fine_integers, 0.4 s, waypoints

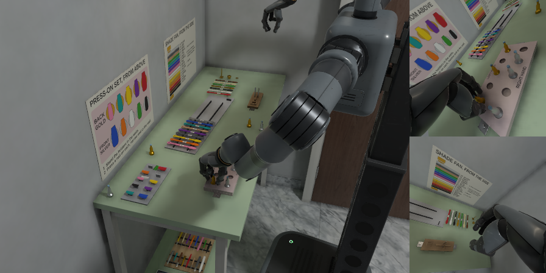R 436 -423 353, -1 0 -100, 97 -25 0, 22, tips 17 28 124, 25 66 125, 6 66 124, -13 40 66. L 381 277 37, 4 -1 -100, -92 39 -4, 22, tips 17 -27 124, 25 -66 125, 6 -66 125, -13 -41 62. Base. Camera -5 1107 790, 38 -75 -54, -89 -45 0
43633,-42324,35279,-24851,-19190,81,2159,1684,2776,12358,2522,6580,12473,560,6591,12408,-1312,4034,6627,38099,27658,3687,-17237,25997,-476,2227,1652,-2710,12353,2524,-6608,12492,560,-6567,12461,-1327,-4099,6227,0,0,0

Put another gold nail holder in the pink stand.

43633,-42319,35280,-24852,-19191,82,2259,1695,2694,12358,2528,6584,12472,560,6597,12405,-1329,4032,6637,38865,27267,9486,-16996,26152,-384,2235,1657,-2693,12354,2542,-6640,12492,560,-6639,12459,-1332,-4024,6592,6,0,-2
